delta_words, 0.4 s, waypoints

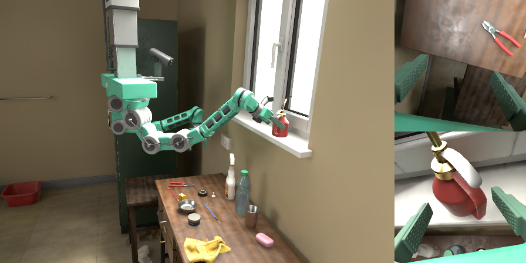R 388 335 1328, 74 57 36, 44 0 -90, 98. L 22 652 1857, 6 98 -20, -95 -1 -32, 104. Base. Camera 875, 1 28 96, 100 -3 0

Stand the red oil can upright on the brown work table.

R right 38 down 9 away 18 tipaway 0 L right 0 B500500500
